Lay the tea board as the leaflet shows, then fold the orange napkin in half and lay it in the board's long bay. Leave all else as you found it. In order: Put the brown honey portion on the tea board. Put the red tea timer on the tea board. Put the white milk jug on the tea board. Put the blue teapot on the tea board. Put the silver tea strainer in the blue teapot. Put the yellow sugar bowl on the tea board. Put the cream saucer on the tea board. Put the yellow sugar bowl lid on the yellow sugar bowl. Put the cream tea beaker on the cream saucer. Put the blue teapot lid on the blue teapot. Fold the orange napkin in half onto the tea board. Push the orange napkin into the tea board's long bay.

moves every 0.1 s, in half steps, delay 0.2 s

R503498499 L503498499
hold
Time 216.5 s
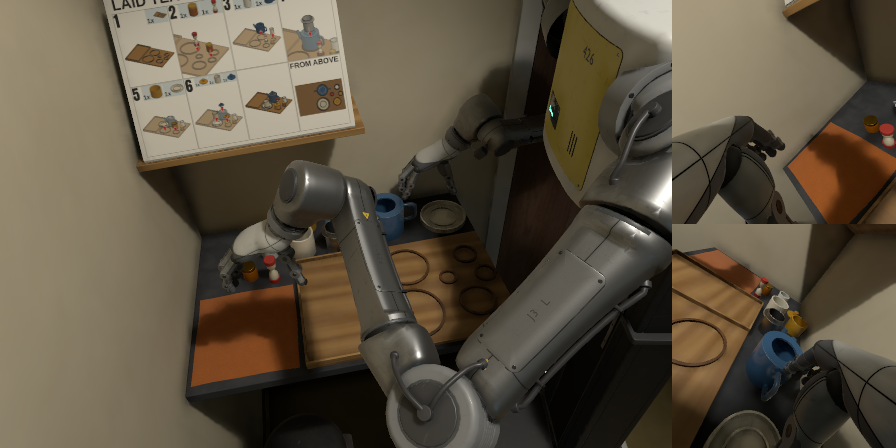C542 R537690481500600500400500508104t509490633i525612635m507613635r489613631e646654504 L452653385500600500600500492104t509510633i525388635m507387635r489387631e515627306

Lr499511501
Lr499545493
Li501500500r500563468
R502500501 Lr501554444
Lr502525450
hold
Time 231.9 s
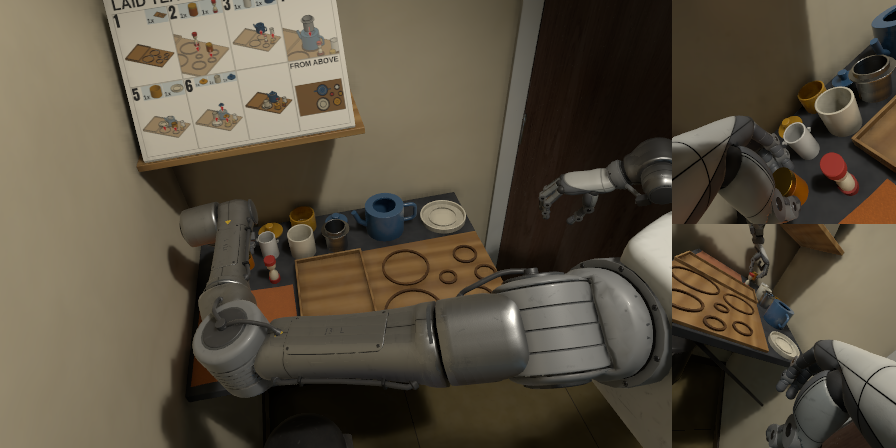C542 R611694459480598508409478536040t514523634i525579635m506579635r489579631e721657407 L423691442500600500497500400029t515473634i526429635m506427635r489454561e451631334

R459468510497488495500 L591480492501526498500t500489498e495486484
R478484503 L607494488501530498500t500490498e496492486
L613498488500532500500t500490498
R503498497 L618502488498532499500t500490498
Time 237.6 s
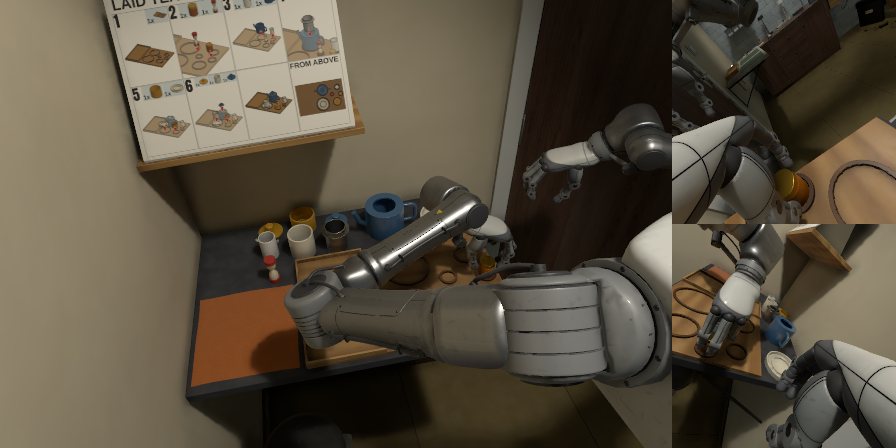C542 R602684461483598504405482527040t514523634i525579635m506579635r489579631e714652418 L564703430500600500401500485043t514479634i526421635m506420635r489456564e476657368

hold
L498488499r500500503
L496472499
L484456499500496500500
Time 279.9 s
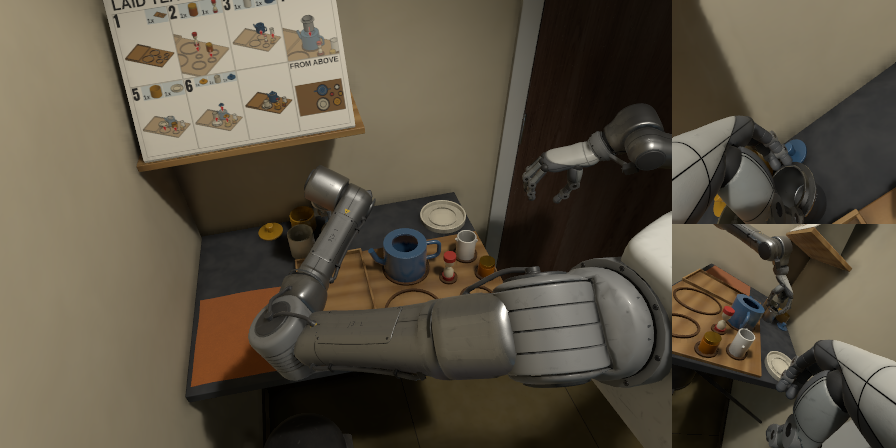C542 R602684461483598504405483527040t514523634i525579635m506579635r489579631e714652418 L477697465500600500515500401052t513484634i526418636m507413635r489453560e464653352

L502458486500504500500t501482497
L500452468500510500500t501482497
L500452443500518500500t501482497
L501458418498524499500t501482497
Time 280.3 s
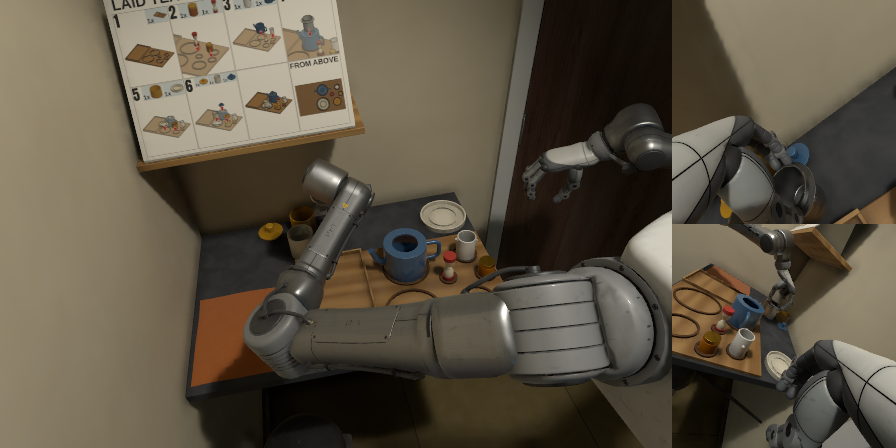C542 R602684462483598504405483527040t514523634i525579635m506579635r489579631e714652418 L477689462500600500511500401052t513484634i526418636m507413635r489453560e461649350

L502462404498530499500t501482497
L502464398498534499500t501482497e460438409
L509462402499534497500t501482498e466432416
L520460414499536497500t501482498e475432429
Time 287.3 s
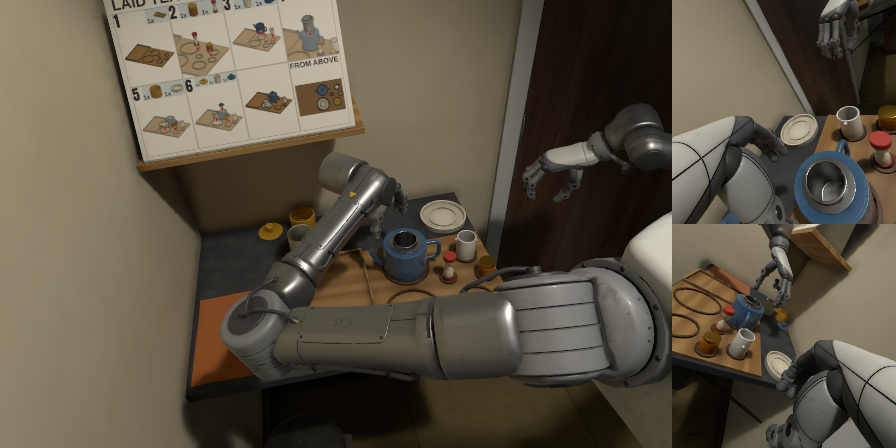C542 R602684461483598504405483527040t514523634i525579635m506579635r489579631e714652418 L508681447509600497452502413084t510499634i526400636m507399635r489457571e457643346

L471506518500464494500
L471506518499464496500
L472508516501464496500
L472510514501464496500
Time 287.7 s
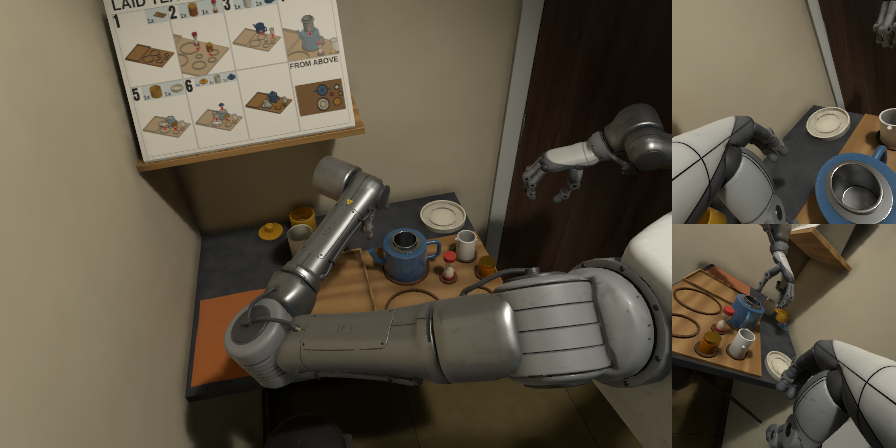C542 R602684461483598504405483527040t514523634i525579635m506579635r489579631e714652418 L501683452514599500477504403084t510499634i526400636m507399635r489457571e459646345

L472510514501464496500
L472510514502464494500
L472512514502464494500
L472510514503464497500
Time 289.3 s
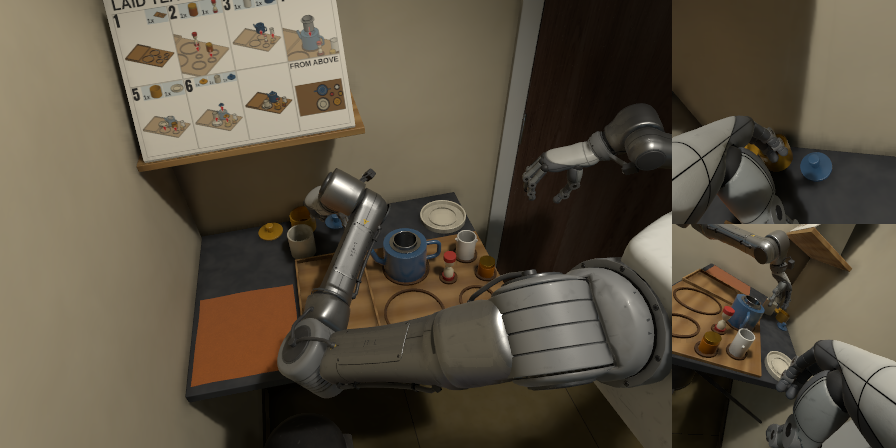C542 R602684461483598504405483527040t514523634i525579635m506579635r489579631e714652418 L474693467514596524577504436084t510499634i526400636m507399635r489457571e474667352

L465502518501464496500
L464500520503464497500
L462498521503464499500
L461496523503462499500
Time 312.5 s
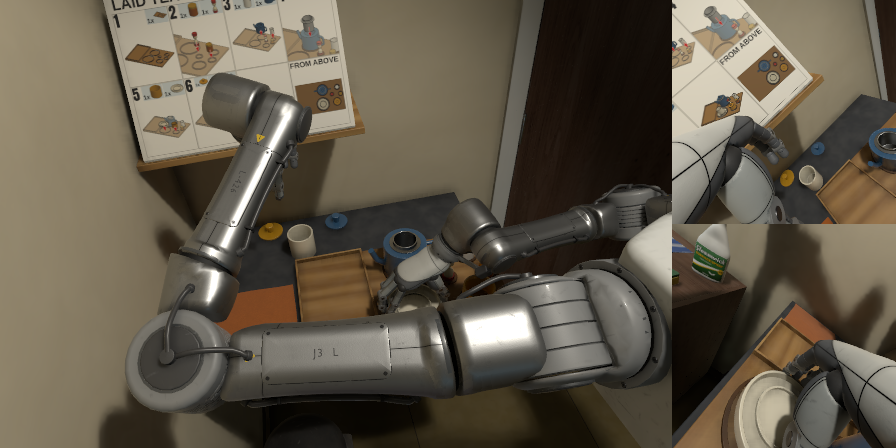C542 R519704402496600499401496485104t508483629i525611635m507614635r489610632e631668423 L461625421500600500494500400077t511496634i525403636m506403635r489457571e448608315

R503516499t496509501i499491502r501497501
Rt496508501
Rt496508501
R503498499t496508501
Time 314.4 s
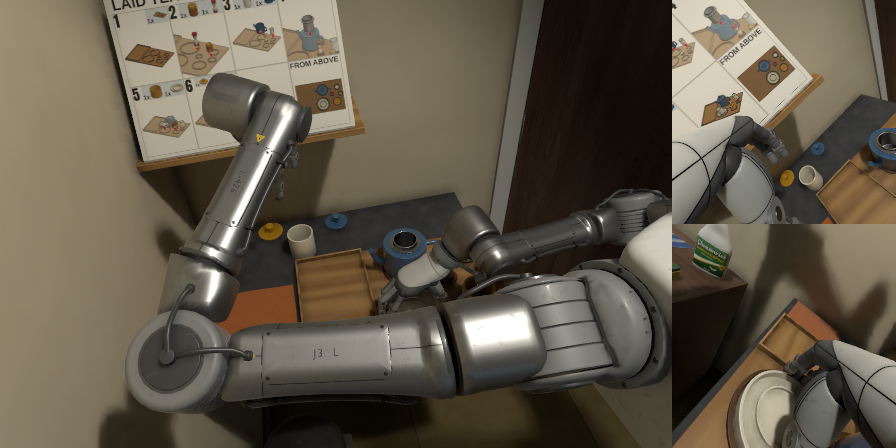C542 R519708403496600499401496485104t508481628i525613635m507616635r489612632e632670422 L461625420500600500494500400077t511496634i525403636m506403635r489457571e447608315

Rt499494498i500508495m500507495r500508495
Rt499495499i500511493r500510495
Rt500498500i500508495r500508496
R503494497t500502501i500496503m500498502r500499501 L503500499500498500500t500497500i500501500m500502500
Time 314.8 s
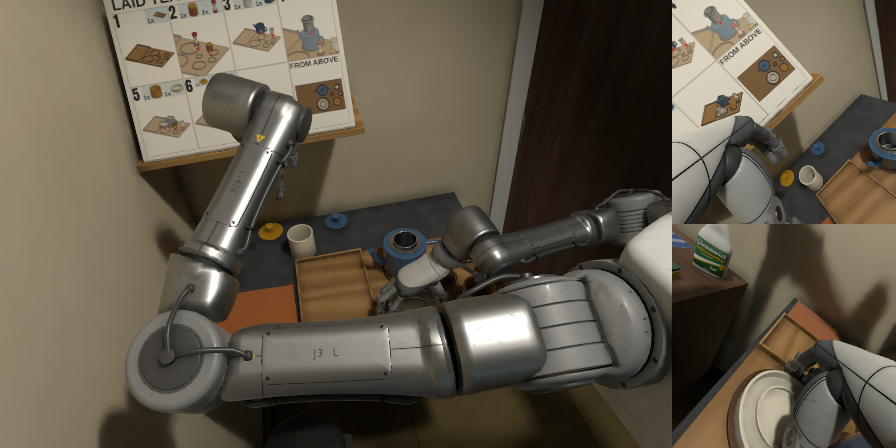C542 R519708403496600499401496485104t507477626i525620631m507622630r489619627e632670422 L462625421500600500494500400077t511496634i525403636m506403635r489457571e447608315

R503480497t501507503i500489507m500493505r500493504 L496512499501494498500t501494500i500504500m500505500
R503460499t501509504i500485506m500490506r500489505 L492528499501488496500t501491500i500508500m500508500
R504434501t501509505i500487503m500489504r499489503 L483546501504478493500t502490500i500510500m500510500
R506416506499502502500i500490501m500489502r499489501 L477560505505472491500t502489500i500511500m500511500
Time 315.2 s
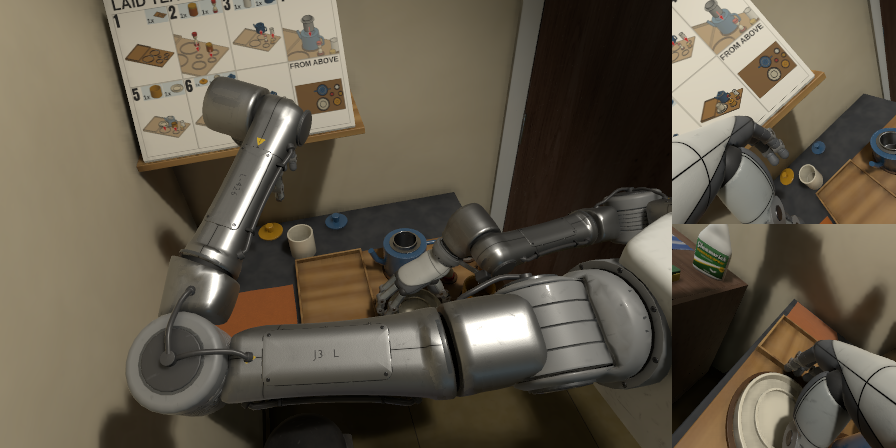C542 R519704402496600499401496485104t508482629i525612635m507616634r489615630e631668423 L460628421502600500499500400067t512490634i525407636m506407635r489457571e448610314

R520424521499504502500t500502500i500491500m500489500r500490500 L474570510506468489500t502490500i500511500m500511500
R537440541499504502500t500503501i500491500m500489500r500490500 L472572516508468490500t501495501i500503500m500506500
R551452563499506504500t501505502i500490500m500489500r500490500 L471574524507468492500t500497500i500502500r500500499
R563462577498508506500t501509502i500490500m500489500r500489500 L471574531507466492500t500502500i500502500m500501500r500500501
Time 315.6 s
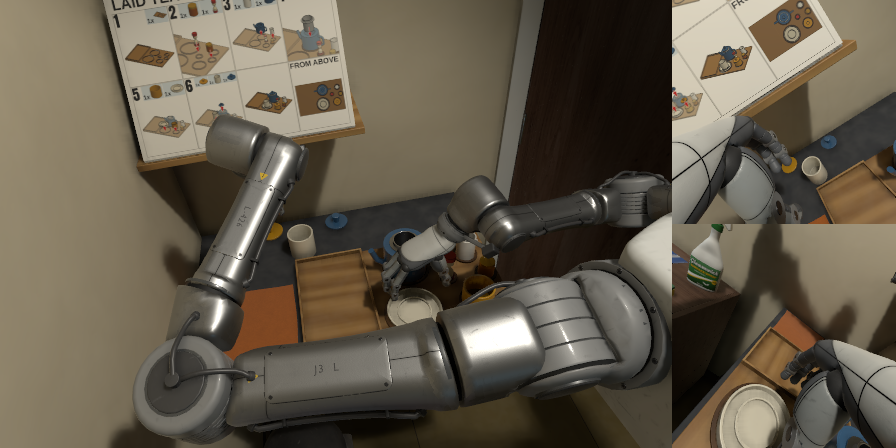C542 R523689407494600499401494487097t508487632i525599636m507602635r489602631e634661429 L454643423509599506522504402043t514479634i525420636m506420635r489457571e448619311

R568466581500508506500t502511502i500491500m500489500r500489500 L471572539507466492500t500499500i500505500m500504500r500500501
R570466582500508506500t501509500i500496500m500495500r500495500 L469572545506466494500t500501500i500501500m501500500r500500501
R568466581498508506500t501508500i500497500m500495500r500496500 L468570553506466494500t500494499i500502499m500502499r500500499
R566468580499508504500t501508500 L468570559507466492500t500499500i500501500m500501500
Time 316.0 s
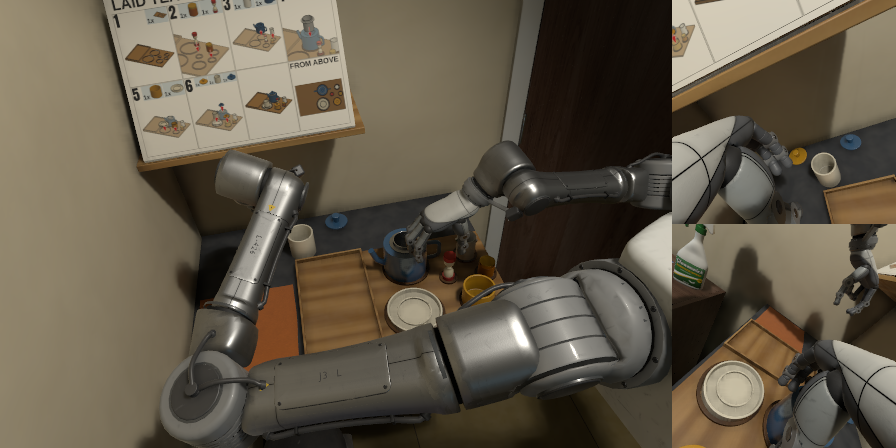C542 R536681425489599499401489493074t510499634i525588636m507590636r489589631e651658435 L447659432514598513546505411040t514479634i525423636m507423635r489457572e450633316

R566468580501508504500t502510500 L469568563506466494500i500501500m500499500
R568466581500508506500t502511500 L468566567506466494500t500497500i500502500m500501500
R570466582500508506500t500501500i500499500m500499500 L470562572506466494500t500499500i500501500m500501500r500500501
R568466581501508504500t500504500i500496500m500498500 L472560573504466495500t500498500m500501500
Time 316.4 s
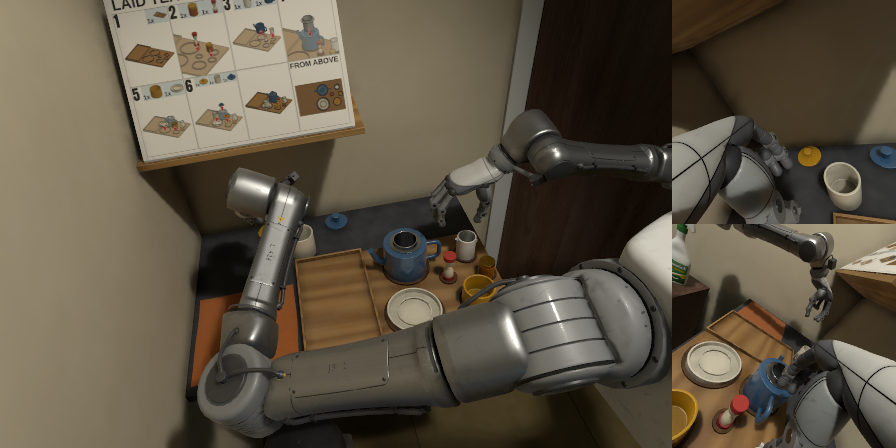C542 R550674443485599500401485499060t512510634i525587636m507587636r489587631e667652438 L439674446516596521567504426038t514477634i525423635m507422635r489457571e455647329

R568468581501508504500t500502500i500500499m499500500 L473558575504464495500t500495499i500503499m500503499r500500499
R568466581500508506500t500502500i500500499 L473556577506464496500t500500501i500499500m500501500r500499500
R568466581500510506500t500503500i500502500m500501500 L475554576504466495500t500501500i500499500r500499500
R566466580500510506500 L479550571503468497500m500499501r500500501
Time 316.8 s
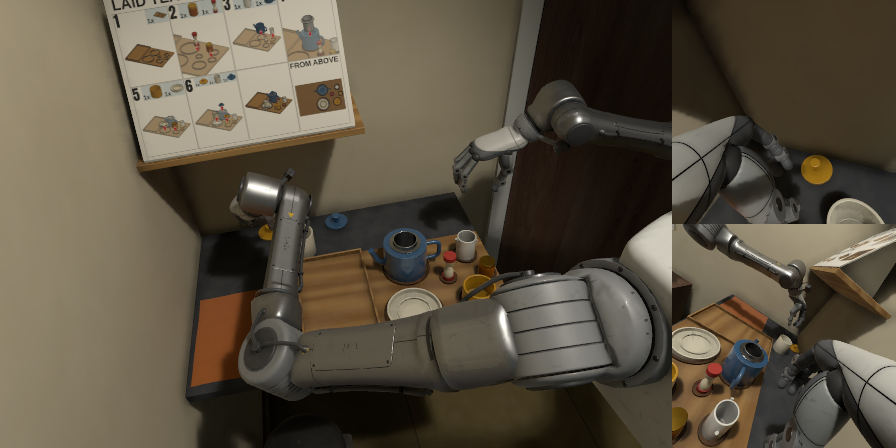C542 R565667461481598501402481505057t512513634i525585635m506586636r489587631e681645438 L433688463516595527584502445031t515473634i525426635m507425634r489457571e464656348

R565466578501508504500 L486536556503474499500t500501500
R563468573501508504500 L491522539502482501500
R551474557503506505500 L496506520502490501500
R534482536501504503500
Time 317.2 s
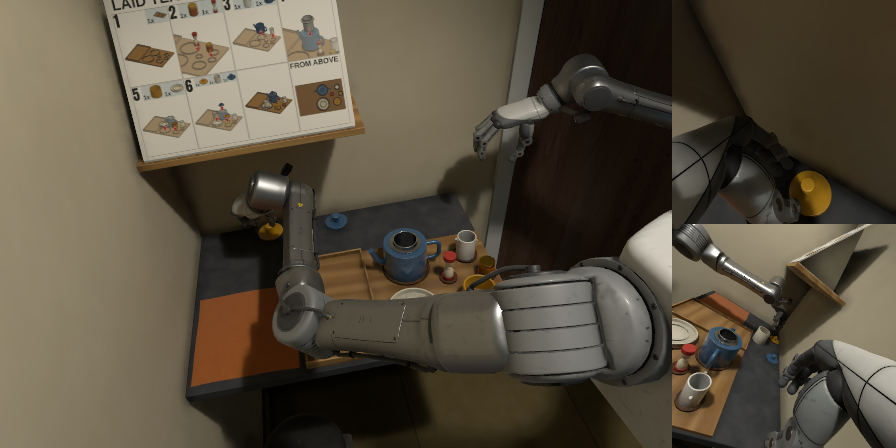C542 R578660479477597502403477511055t513515634i525586635m506587636r489587631e690639438 L429697476514594531592499462035t514475634i525424635m507424635r489456572e473658364

R518490516
R505496504
L501498498
hold
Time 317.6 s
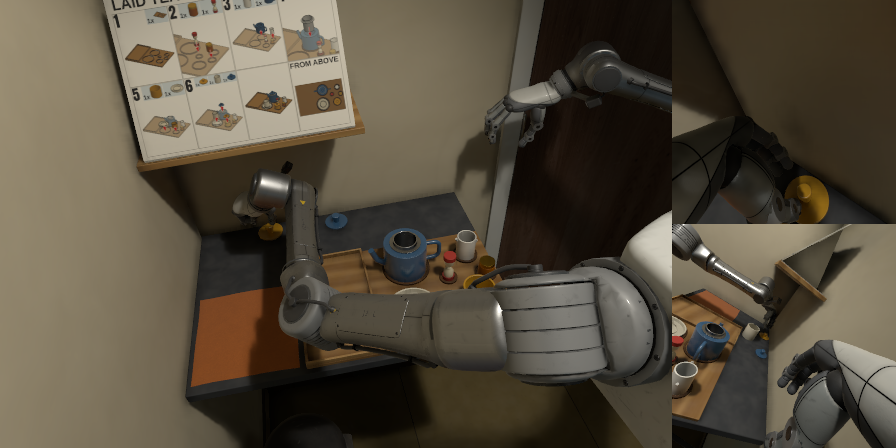C542 R583658484476597503404475513055t513515634i525586635m507587636r489587631e692638438 L428697476513594532593500463035t514475634i525424635m507424635r489456572e474658366

hold
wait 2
R502498494 L501496498
hold
hold
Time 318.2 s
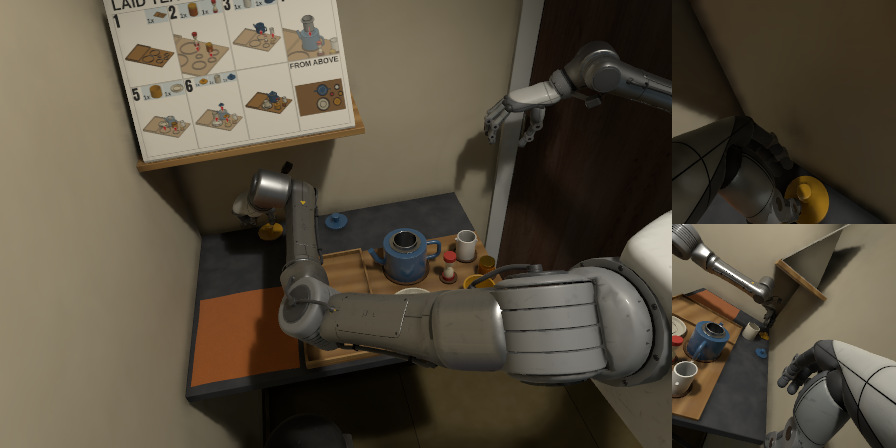C542 R583658484476597503404476513055t513515634i525586635m507587636r489587631e692638438 L428697477513594532593500463035t514475634i525424635m507424635r489456572e474657366

hold
L506504508
L510514520
L512524521
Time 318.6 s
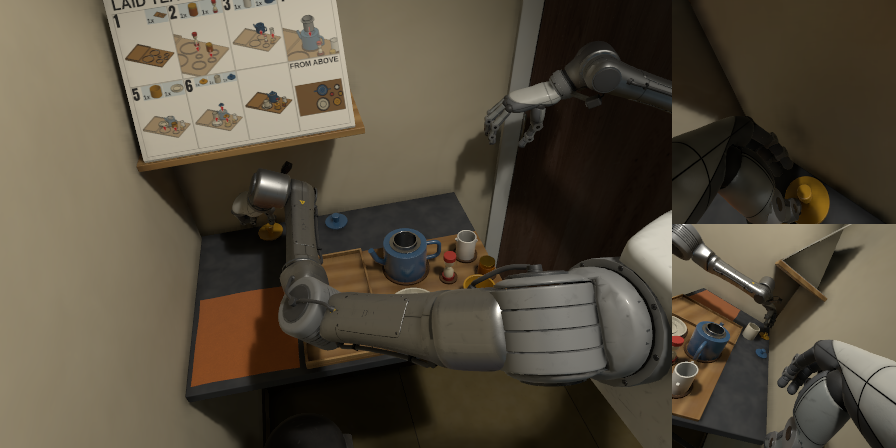C542 R583658484476597503404476513055t513515634i525586635m507587636r489587631e692638438 L428698477513594532593500463035t514475634i525424635m507424635r489456572e475657367

L510532514
L506530506
L504524499t500498500i500501500m500502500
L501516496t500499500m500501500
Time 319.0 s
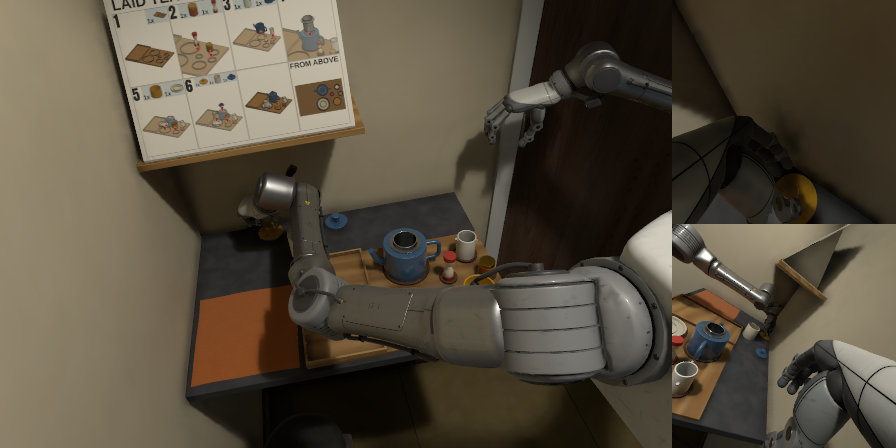C542 R583658484476597503404476513055t513515634i525586635m507587636r489587631e692638438 L430705481513594531593500463035t514475634i525424635m507424635r489456572e479658371

L501510496t500495499i500502500m500502499r500500499
L503504499t500499500i500501500m500502500
Li500499500m500501500
Lt500497500i500501500m500502500
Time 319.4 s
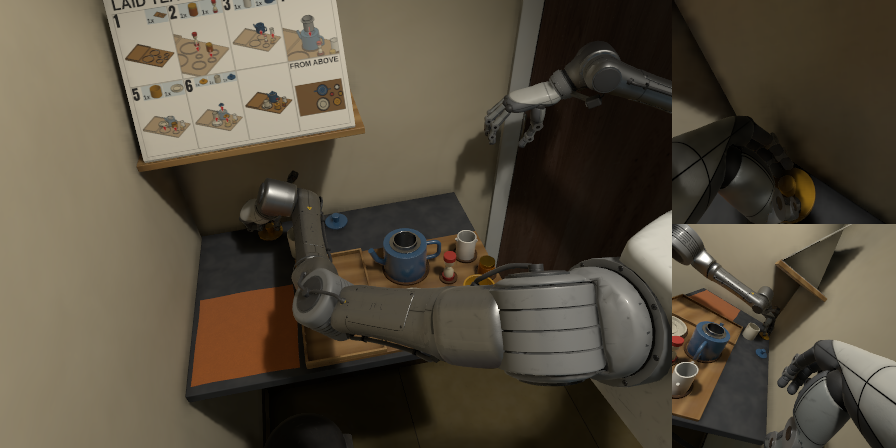C542 R583658484476597503404476513055t513515634i525586635m507587636r489587631e692638438 L430708481513594532593500463030t515472634i525426635m507426635r489456571e480659371

Lt500499500i500501500m500501500r500500501
R501498498 Lt501497500i500504500m500504500
Lt501496500i500504500m500505500
Li500504500
Lt501497500i500504500m500505500
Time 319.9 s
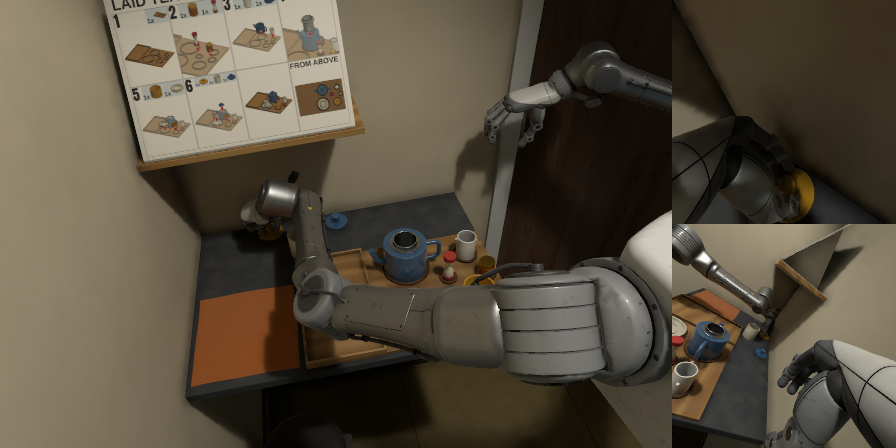C542 R583658484476597503404476513055t513515634i525586635m507587636r489587631e692638438 L430708481513594532593500463024t515469634i525428635m507430635r489456572e480659372

Lt500497500i500504500m500505500
Lt500501500i500504500m500499500
Li500504500
Li500504500m500499499
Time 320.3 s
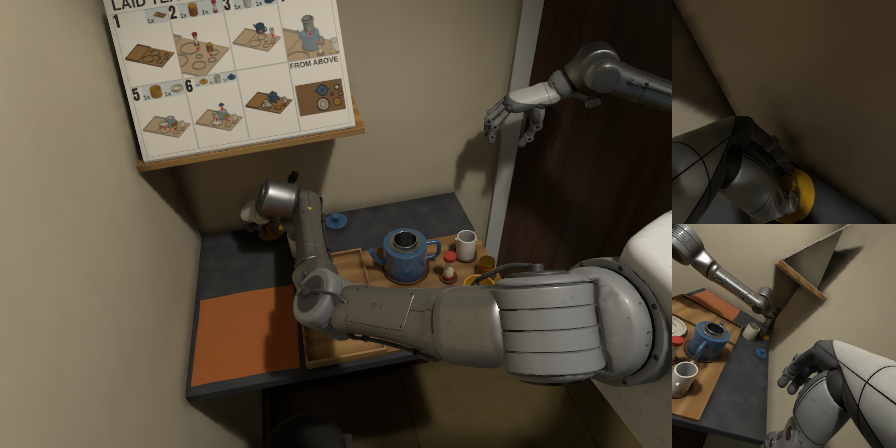C542 R583658484476597503404476513055t513515634i525586635m507587636r489587631e692638438 L430708481513594532593500463018t516468634i525433635m507433636r489456572e480659372

Li500504500
Li500505500
Li500505500
Lt500499500i500501500
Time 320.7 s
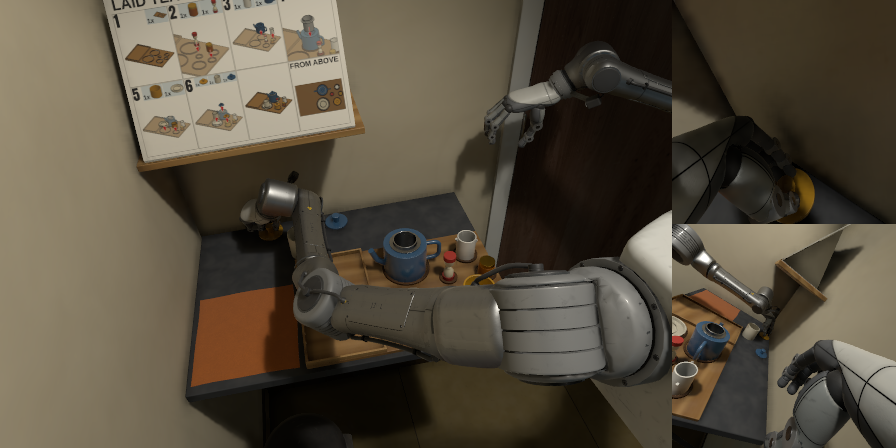C542 R583658484476597503404476513055t513515634i525586635m507587636r489587631e692638438 L430708481513594532593500463018t515468634i526438636m507432635r489456572e480659372

Lt500494499i499501499m500502500r500500498
Lr500500497
Li500502499r500500497
Lt500495499i500504499m500502499r500500497
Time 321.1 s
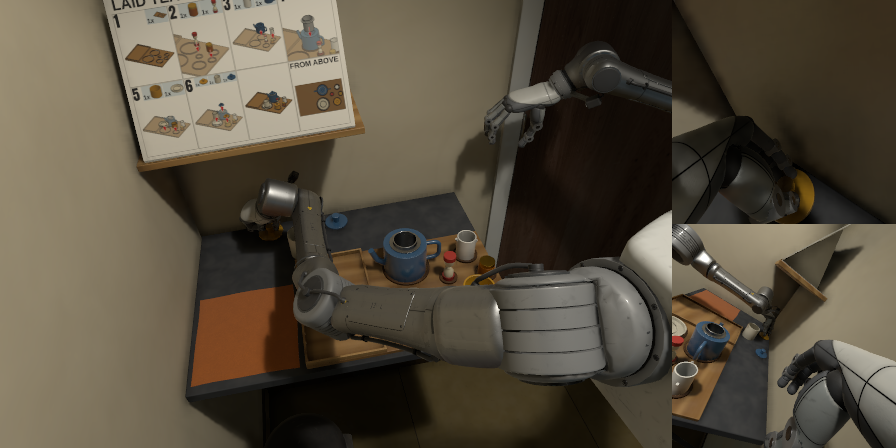C542 R583658484476597503404476513055t513515634i525586635m507587636r489587631e692638438 L430708481513594532593500463015t516467634i525438635m507433635r489456570e480659372

Lt500494499m500503499r500500497
Lt500493498r500500497
L501494496t500493498m500503499r500500497
L501480496t500492498i499504499m500504499r500499497
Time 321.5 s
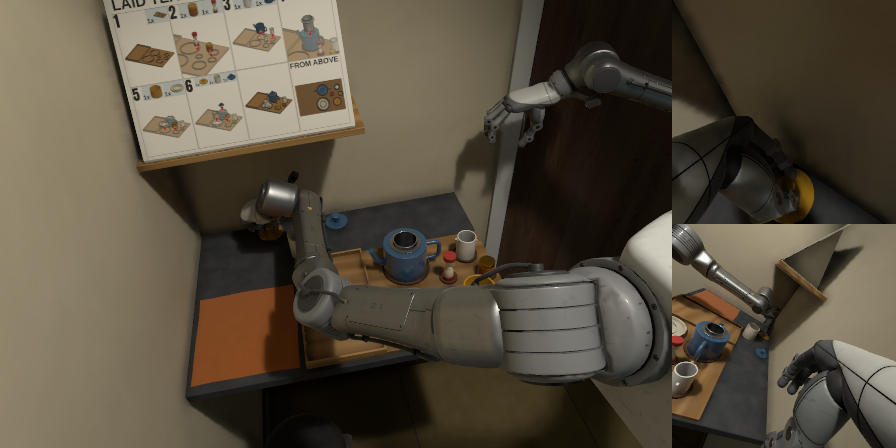C542 R583658484476597503404476513055t513515634i525586635m507587636r489587631e692638438 L430708481513594532593500463014t516466634i526439635m507433635r489456566e480659372

L501464496502502501500t500493498r500499497
L502456492502506501500t500493498
L500458487502510501500t500492498i499505498m500505498r500499498
L499464485501516503500t500491498e476484482
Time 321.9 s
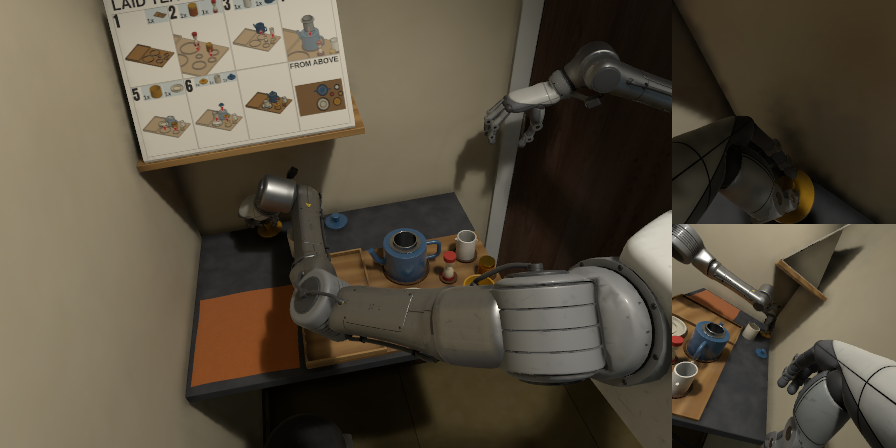C542 R583658484476597503404476513055t513515634i525586635m507587636r489587631e692638438 L430701480513594532592501461014t516466634i526439636m507433635r489455563e477658370

L498472480501520503500t500490498i499505498m500506498r500499498
L495472475504528501500t500489497r500499499
L497472472506534502500t500489497
L500472466506536502500t500489497
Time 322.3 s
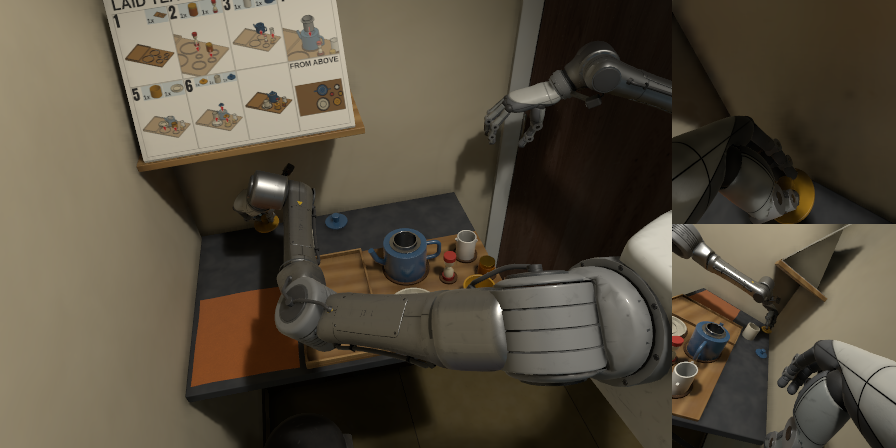C542 R583658484476597503404476513055t513515634i525586635m507587636r489587631e692638438 L429695477516594531585503448013t516466634i526440635m507434635r489454561e471656362

L507472466506536500500t500489497
L513474466506538500500t500489497m499506497
L519476466504538499500t500489497
L526476466505536497500t500489497
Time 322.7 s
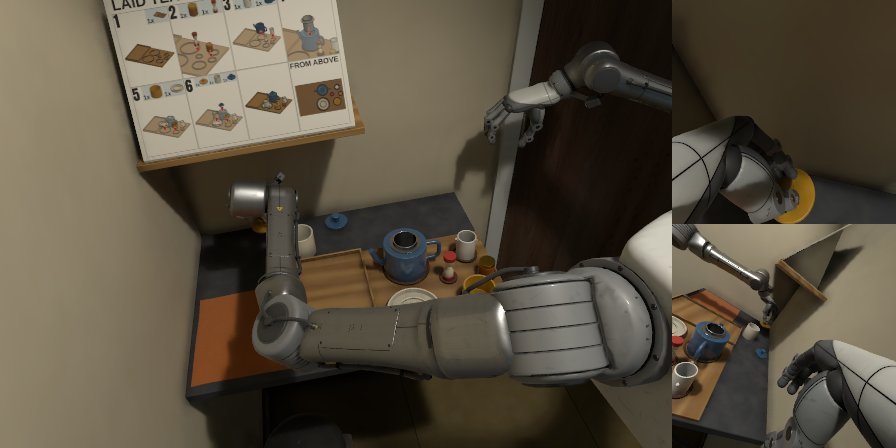C542 R583658484476597503404476513055t513515634i525586635m507587636r489587631e692638438 L431690470523593530568507427013t516466634i526440635m507434635r489454561e464653352

L535476465505536497500t500489497
L543474464503538497500t500489497
L552474464501538496500t500489497
L557474466501538496500t500489497
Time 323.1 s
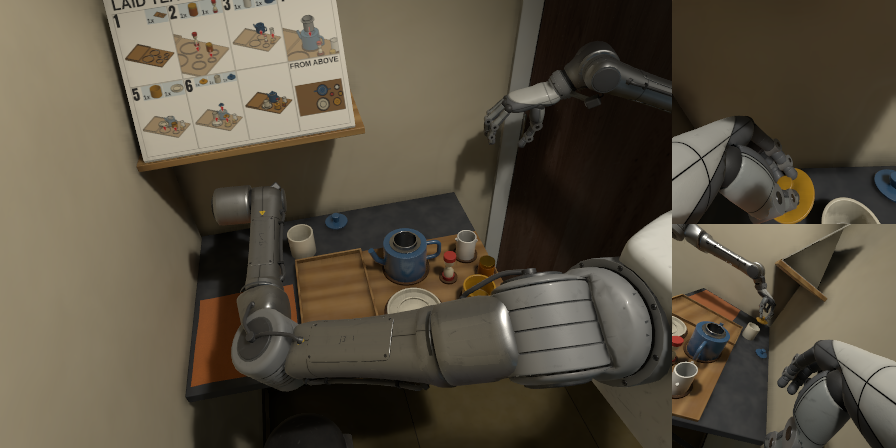C542 R582658484476597503404476513055t513515634i525586635m507587636r489587631e692638438 L438686463532591525545508411013t516466634i526440635m506434635r489454561e459649342

L566478465501536496500t500489497
L575480463499536496500t500489497
L583480464497538495500t500489497
L592480463497538495500t500489497
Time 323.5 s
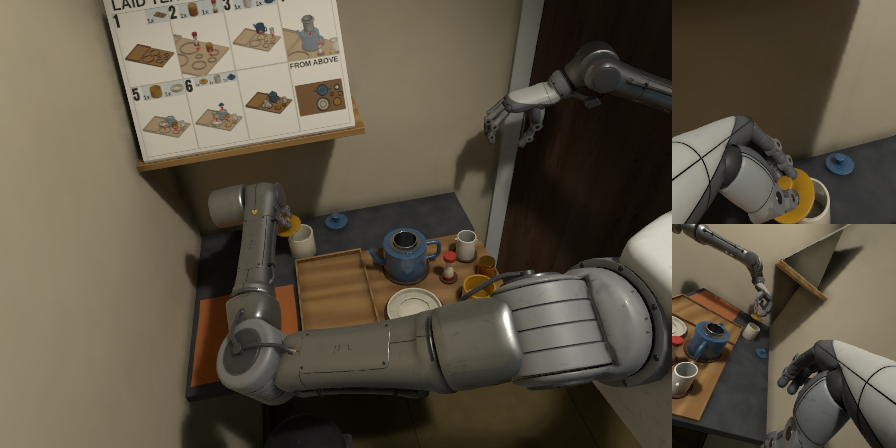C542 R582658484476597503404476513055t513515634i525586635m507587636r489587631e692638438 L452681455539591516520509402013t516466634i526440635m506434635r489454561e456646336

L598482463497538497500t500489497
L601484461497538497500t500489497e496492499
L603484462497538497500t500489497e499494504
L603488462496536499500t500489497
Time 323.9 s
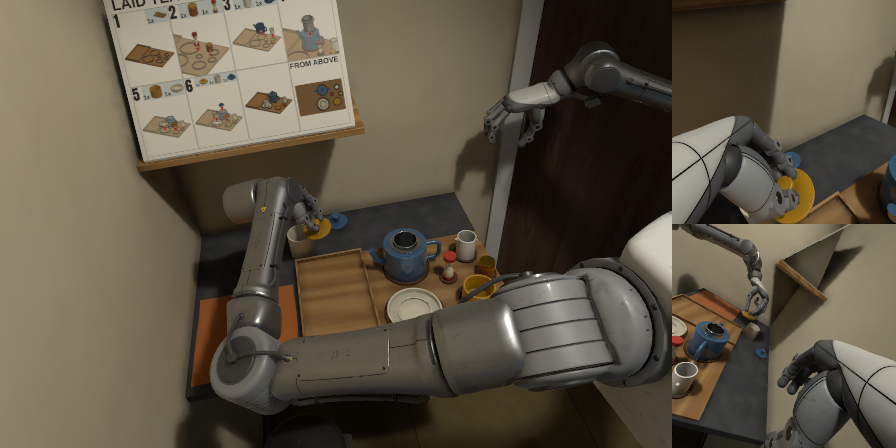C542 R582658484476597503404476513055t513515634i525586635m507587636r489587631e692638438 L472678447543590503492507401013t516466634i526440635m506434635r489454561e455645333

L605490463496536501500t500489497
L607492463496536501500t500489497
L607492461496538501500t500489497i499504499
L605496461497538501500t500489497
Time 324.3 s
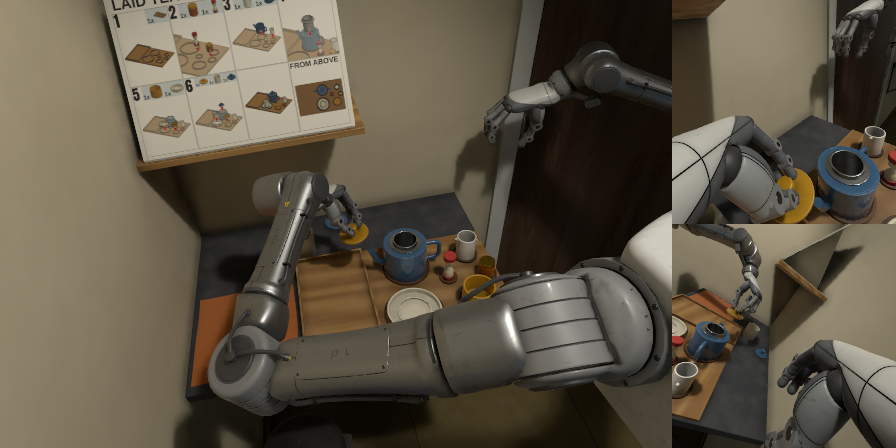C542 R582658484476597503404476513055t513515634i525586635m507587636r489587631e692637438 L494676439541591489466504406013t516466634i526440635m506434635r489454561e455645334

L603498460497538501500t499489497
L601498461499538502500t499489497
L598500463499538504500t499489497
L595502461499536504500t499489497
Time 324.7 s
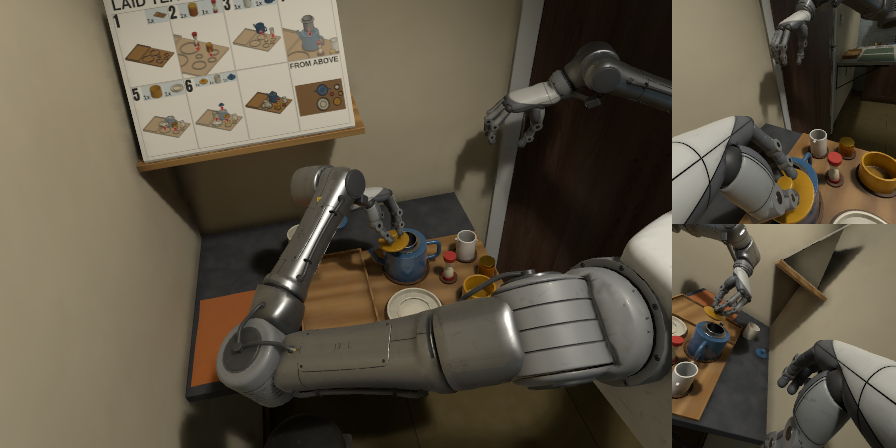C542 R583658484476597503404476513055t513515634i525586635m507587636r489587631e692637438 L516676430535591478441502419013t516466634i526440635m506434635r489454561e457647339

L590502462501536503500t499489497
L586504461503538503500t499489497
L584508460503538503500t499489497
L582510461503536503500t499489497
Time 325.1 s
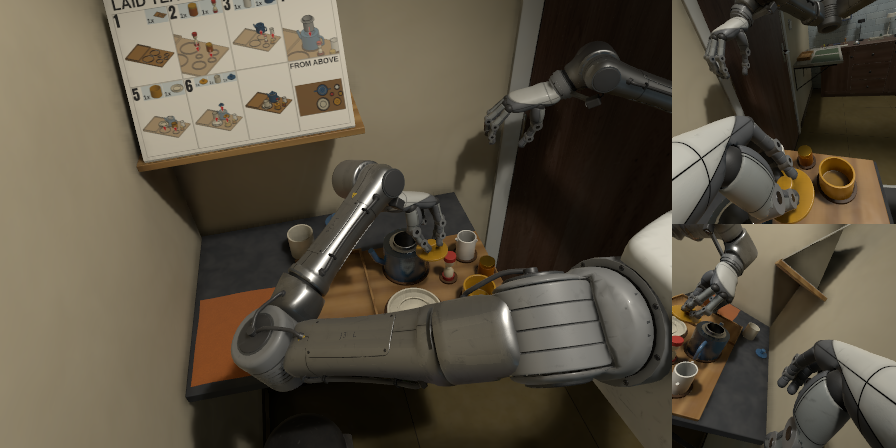C542 R583658484476597503404476513055t513515634i525586635m507587636r489587631e692637438 L535678421524592470421501439013t516466634i526440635m506434635r489454561e461650347

L575512463503534503500t499489497
L560514469504528501500t499489497
L546518475502522501500t499489497
L531520481502514501500t499491498i499503499m500505498
